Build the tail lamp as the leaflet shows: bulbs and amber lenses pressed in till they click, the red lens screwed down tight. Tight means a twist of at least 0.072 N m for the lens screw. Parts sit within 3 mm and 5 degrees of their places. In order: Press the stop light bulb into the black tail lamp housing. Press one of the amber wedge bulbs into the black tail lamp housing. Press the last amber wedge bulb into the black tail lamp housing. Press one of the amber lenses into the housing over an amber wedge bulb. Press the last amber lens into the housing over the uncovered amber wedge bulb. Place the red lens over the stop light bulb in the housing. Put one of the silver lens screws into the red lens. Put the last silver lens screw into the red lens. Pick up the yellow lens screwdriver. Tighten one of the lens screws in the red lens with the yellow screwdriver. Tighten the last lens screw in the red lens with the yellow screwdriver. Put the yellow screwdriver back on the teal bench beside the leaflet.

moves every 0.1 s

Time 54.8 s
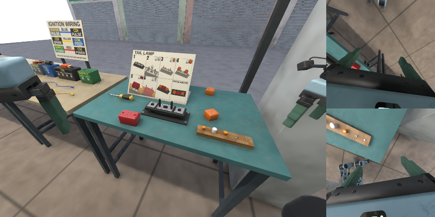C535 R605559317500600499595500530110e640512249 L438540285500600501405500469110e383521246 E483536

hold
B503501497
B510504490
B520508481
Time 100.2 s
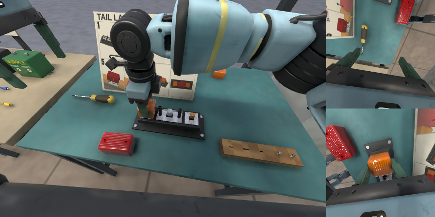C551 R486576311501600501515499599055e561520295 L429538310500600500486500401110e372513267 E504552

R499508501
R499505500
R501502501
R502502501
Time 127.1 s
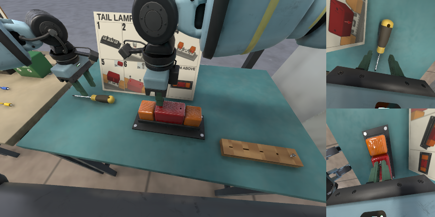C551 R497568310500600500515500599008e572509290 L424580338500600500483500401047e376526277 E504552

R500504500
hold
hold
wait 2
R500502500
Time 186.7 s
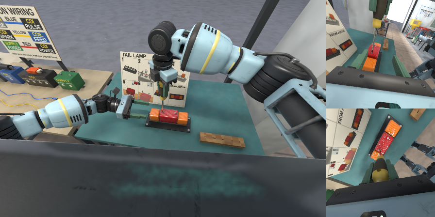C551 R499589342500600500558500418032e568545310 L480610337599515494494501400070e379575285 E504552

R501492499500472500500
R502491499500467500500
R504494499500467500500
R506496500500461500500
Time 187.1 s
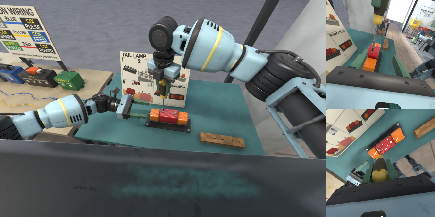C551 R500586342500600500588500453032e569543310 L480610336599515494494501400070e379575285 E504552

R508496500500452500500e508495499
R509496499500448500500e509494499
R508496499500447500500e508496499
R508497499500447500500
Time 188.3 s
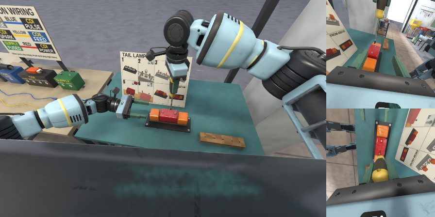C551 R510582341500600499478501597032e579541309 L480610337599515494494501400070e379575285 E504552

R507503499501447500500e508502498
R507502500500447500500e507501498
R507503499500447500500e507502499
R507502499501447501500e508502498
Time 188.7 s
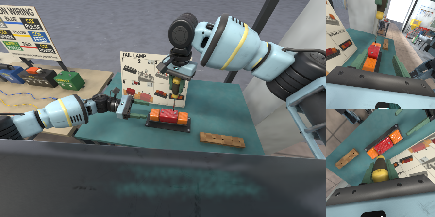C551 R513584341500600499414500551032e582542308 L480610336599515494494501400070e379575285 E504552

R507503499501449501500e508502498
R505502499500457500500
R504503499500467500500
R502501500500482500500
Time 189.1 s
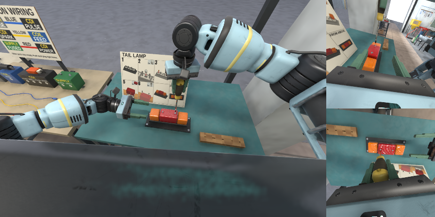C551 R515585341500600499401500483032e584543308 L480610336599516494494501400070e379575285 E504552

R501500500500494500500
hold
hold
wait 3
R499502499
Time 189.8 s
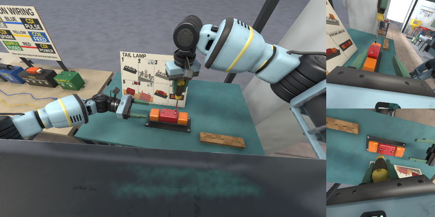C551 R516585341500600499404499473032e585543308 L480610336599515494494501400070e379575285 E504552

R498504498
hold
R499502500
R500504500
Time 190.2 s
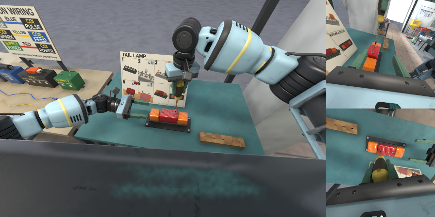C551 R515586340500600499404499473032e584543308 L480610336599515494494501400070e379575285 E504552

R500506500500504500500
R500504500500523500500
R501503500499544501500
R501503500499553501500e503501499
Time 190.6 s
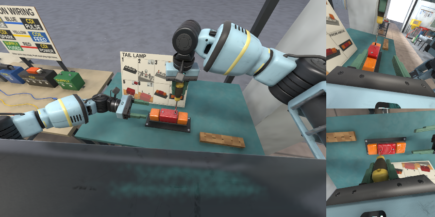C551 R515588340499600500400499507032e585545308 L480610337599515494494501400070e379575285 E504552

R501503500499555500500
R500502500500556500500
R501502500500556500500
R501502500500556500500
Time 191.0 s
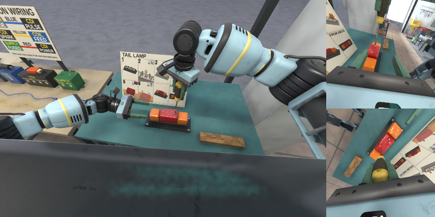C551 R516588340499600500438499579032e585545308 L480610337599515494494500400070e379575285 E504552

R501502500500556500500e502500500
R501502500500555500500
R501502500500555500500
R500502499500556500500
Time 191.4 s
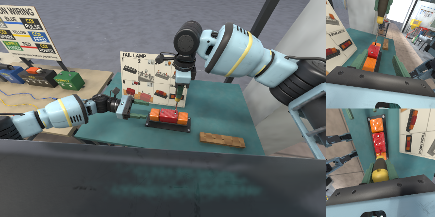C551 R516588340499600501517499599032e586546307 L480610336599515494494501400070e379575285 E504552

R500502499500556500500e499501500
R500502500499555500500
R500502500499555500500
R500502499499556499500
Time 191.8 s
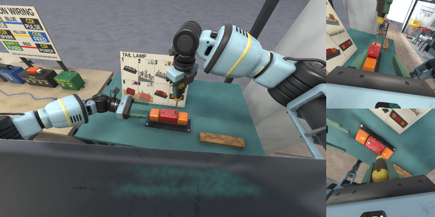C551 R516588339500600501585500553032e585546307 L480610336599515494494501400070e379575285 E504552

R500502499499556499500e498501501
R500502500499555500500
R500502500499555500500
R499502499499556500500
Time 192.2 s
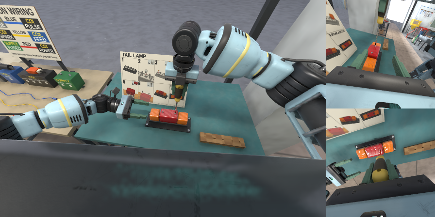C551 R515588339500600500596500472032e584547308 L480610336599515494494501400070e379575285 E504552

R499502500499556499500e498498500
R499502500499555500500e500488500
R499502500499552500500
R500502500499532500500
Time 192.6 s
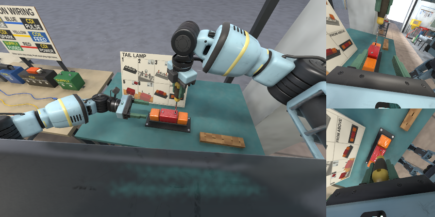C551 R515588340501600500553500415032e584545308 L480610337599515494494501400070e379575285 E504552

R500502499499511500500
R500502499
hold
R500502499499497500500
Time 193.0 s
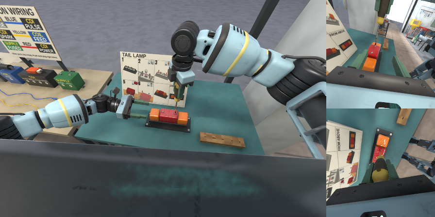C551 R515588340501600500536500407032e584545308 L480610337599515494494501400070e379575285 E504552

R500499500499482500500
R501497500499465500500e501495500
R501496499500452500500
R501497499500445500500
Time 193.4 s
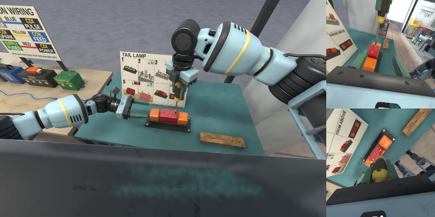C551 R515587339501600500567499425032e584544308 L480610336599515494494501400070e379575285 E504552

R501499499500443500500
R501500500500442500500e502497500
R501500500501442500500
R501500500501442500500
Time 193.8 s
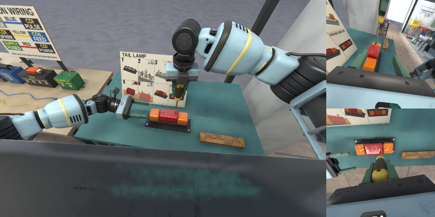C551 R515587339500600500599500514032e585543307 L480610336599515494494500400070e379575285 E504552

R501500500501443500500
R501500501500444500500
R501500501500444499500e501497499
R500500501501444499500
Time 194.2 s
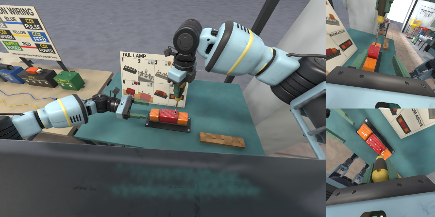C551 R516587339500600500562500578032e585543307 L480610336599516494494501400070e379575285 E504552

R500500501501444500500
R500501501500444500500
R500500501500445500500e501497500
R500499501501445500500
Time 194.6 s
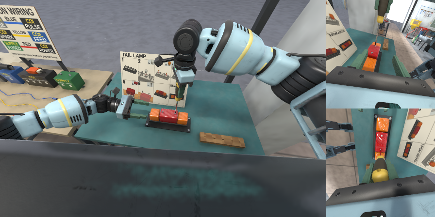C551 R516587340500600500472500596032e585543307 L480610336599515494494501400070e379575285 E504552

R500499501501444500500
R499500501501444500500
R499500501500445500500
R499500500500445500500e499497500
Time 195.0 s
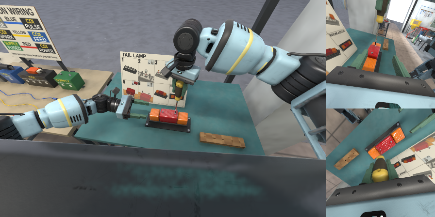C551 R516587340499600500415499552032e585543307 L480610336599515494494501400070e379575285 E504552

R499500500501444500500
R499499500501442500500
R499502499500450500500
R499504500500466500500
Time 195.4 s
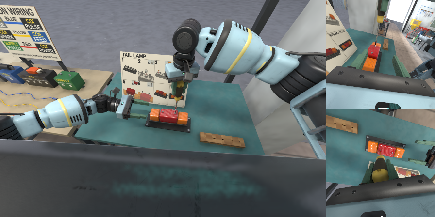C551 R515587340499600499407499463032e585543308 L480610336599515494494501400070e379575285 E504552

R500505500501493500500
R501503500500527500500e502499500
R501502501499550500500
R502502501499558500500
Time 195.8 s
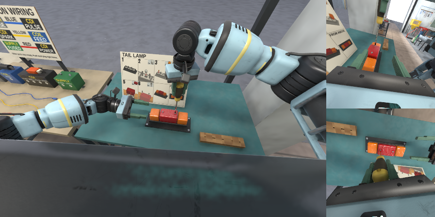C551 R515588340499600500401499490032e585543308 L480610336599515494494500400070e379575285 E504552

R501502500500559500500
R502502500500558500500e502500499
R501502500500557500500
R501502500499557500500
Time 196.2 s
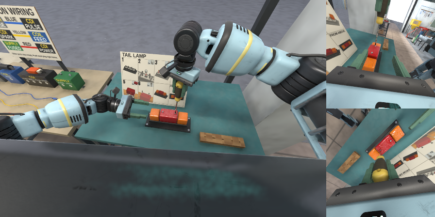C551 R516588340499600500420499561032e586544307 L480610337599515494494501400070e379575285 E504552

R501502499499557500500
R501502499500557500500e501500500
R501502499500557500500
R500502499499557500500
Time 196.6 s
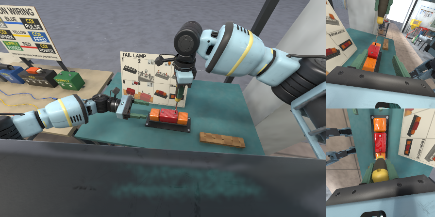C551 R516588340499600501504499600032e586544307 L480610336599515494494501400070e379575285 E504552

R500502499499557499500e498500501
R500502499499557499500
R500502499499557500500
R500502499499557500500
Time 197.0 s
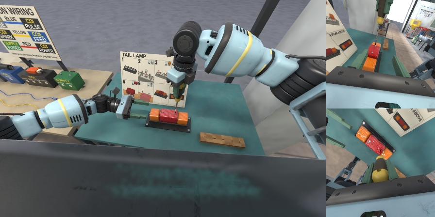C551 R516588339500600501578500563032e586545307 L480610336599515494494501400070e379575285 E504552

R499502499499559500500e498500500
R499502500499560500500
R499502500499559500500
R499502500499559500500
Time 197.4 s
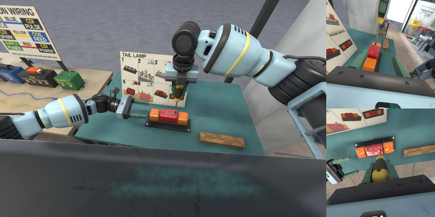C551 R515588339500600500598500480032e585545308 L480610337599515494494501400070e379575285 E504552

R499502500499559500500e499501501
R500502501499559500500
R500502501499556501500
R500502500499537500500
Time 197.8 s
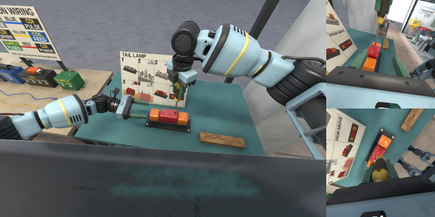C551 R515588339500600500547500412032e584546308 L480610336599515494494501400070e379575285 E504552

R500502500500514500500
R500502500500503500500
hold
R500502500500498500500
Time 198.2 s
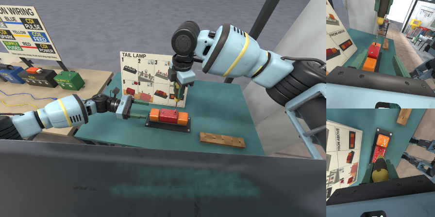C551 R515588339500600500536500407032e584546308 L480610336599515494494501400070e379575285 E504552

R500500500500484500500
R500497499500468500500
R501497499500454500500e501494499
R501497499500446500500
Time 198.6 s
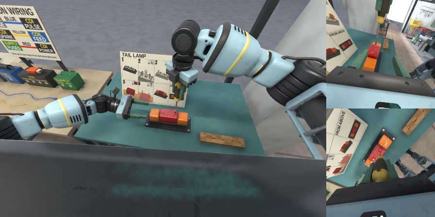C551 R515587339500600500572499431032e584545307 L480610336599515494494501400070e379575285 E504552

R501499500500443500500
R501501500500442500500
R501500500501441500500e502497500
R502499500501441500500
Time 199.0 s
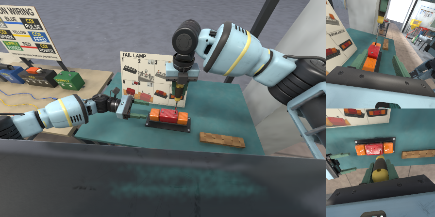C551 R515587339500600500599500512032e585545307 L480610336599515494494501400070e379575285 E504552

R502500500501443499500
R501500500501444499500
R500500501500444500500
R500500501500444500500e501497500
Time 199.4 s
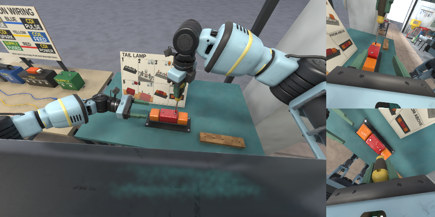C551 R516587339500600501564499577032e585545307 L480610336599515494494501400070e379575285 E504552

R500500501501445500500
R500500501501445500500
R500500501500444500500
R500500501500444500500e500497500
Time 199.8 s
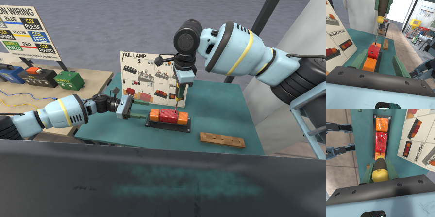C551 R516587340500600501485499599032e586544307 L480610336599515494494501400070e379575285 E504552

R499500501501445500500
R499499501501445500500
R499500500501444500500
R499500500501444500500
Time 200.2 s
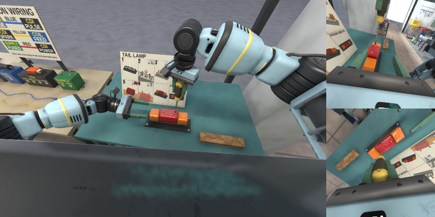C551 R516587340499600500411499545032e585544307 L480610336599515494494501400070e379575285 E504552

R499500500501444500500e499497500
R499500500500443500500
R499500500500449500500
R499504500501464500500
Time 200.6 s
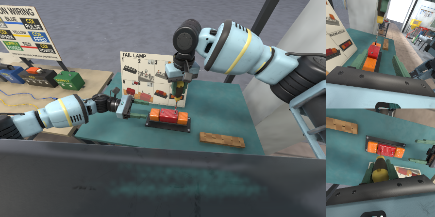C551 R515587340499600499407499464032e585543308 L480610337599515494494501400070e379575285 E504552

R500505500501489500500
R501503500500524500500
R501502501499549500500e502500500
R501502501499558500500
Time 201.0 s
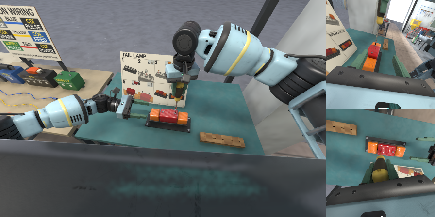C551 R515588340499600500401499488032e585544308 L480610337599515494494501400070e379575285 E504552

R501502500500559500500
R501502499500558500500
R502502500500557501500e502500499
R502502500499557501500
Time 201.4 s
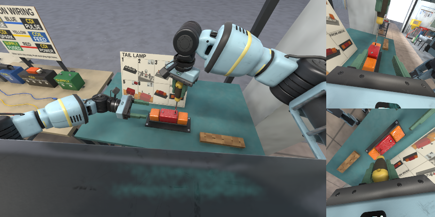C551 R516588340499600500419499559032e586544307 L480610336599515494494501400070e379575285 E504552

R501502500499557500500
R500502499500557499500
R500502499500557499500e500500501
R501502499500556500500
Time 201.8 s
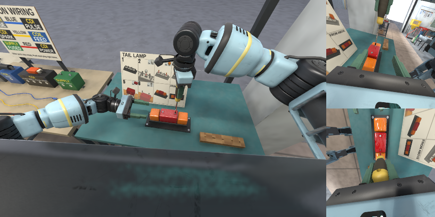C551 R516588340500600501492499600032e586545308 L480610337599515494494501400070e379575285 E504552

R501502499499556500500
R500502500499557500500
R500502499499557500500e498500500
R500502499500557500500
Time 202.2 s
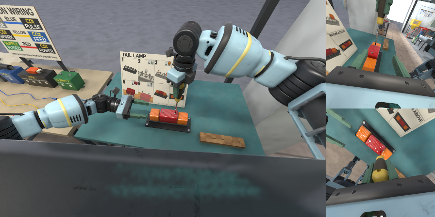C551 R516588339500600500577500564032e585545307 L480610336599515494494501400070e379575285 E504552

R499503499499558500500
R499503500499559500500
R499502500499559500500e497501501
R499503500499559500500
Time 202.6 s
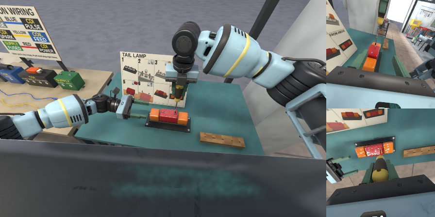C551 R515588339500600500598500482032e585546308 L480610336599515494494501400070e379575285 E504552

R499503501499559500500
R499503501499559500500e499502501
R500503501499557500500
R500503500500539500500
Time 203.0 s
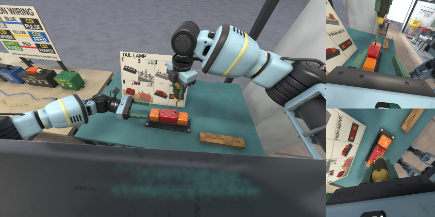C551 R515588339500600499549499413032e584547308 L480610336599515494494500400070e379575285 E504552

R500502500500516500500
hold
hold
R500500500500483500500
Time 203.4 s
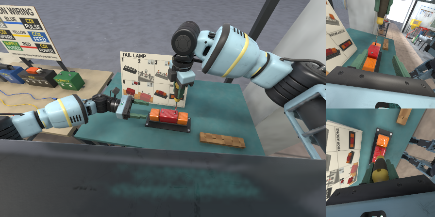C551 R515588339500600500536499407032e584547308 L480610336599515494494501400070e379575285 E504552

R500497499500464500500e501492500
R501497499500451500500e502484499
R501497499500445500500
R501499499500443500500
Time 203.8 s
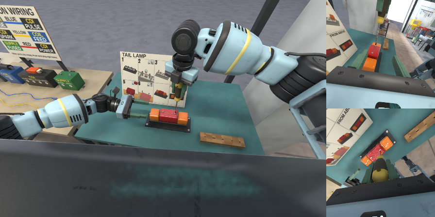C551 R515587339500600500587499450032e584543308 L480610337599515494494501400070e379574285 E504552

R501501500500442500500e502498500
R501500501501441500500
R502500501501442500500
R502500500501443500500
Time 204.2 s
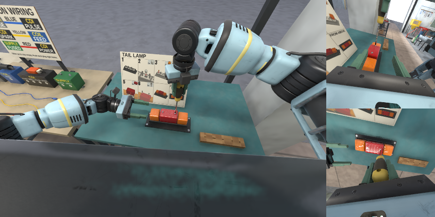C551 R516587339500600500594500535032e585543307 L480610336599515494494501400070e379575285 E504552

R501500500501444499500e501498500
R500500500501444499500
R500500501500444500500
R500500501500444500500
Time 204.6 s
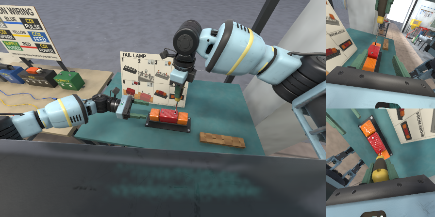C551 R516587339500600501535499594032e586543307 L480610336599515494494501400070e379575285 E504552

R500500501500444500500e500497500
R500500501501445500500
R500500501501445500500
R499500501501444500500
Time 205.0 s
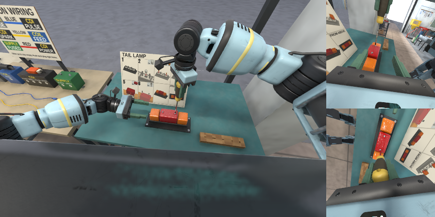C551 R516587340499600500453499588032e586542307 L480610336599515494494501400070e379575285 E504552

R499500501501444500500
R499500501501444500500e499497500
R499500500501445500500
R499499500501444500500
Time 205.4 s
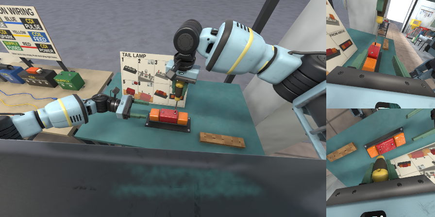C551 R516587340499600501403499523032e586542307 L480610336599515494494501400070e379575285 E504552

R499500500500443499500
R499501500500450499500
R499504499500466500500e500500500
R500505500500492500500e502500500
